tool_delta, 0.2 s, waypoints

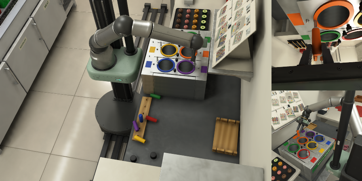R 218 1218 1218, 16 71 69, -98 1 22, 22. Base. Camera 1501, -9 80 60, 99 11 0

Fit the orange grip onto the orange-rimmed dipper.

R501500501500500500478 B500500500
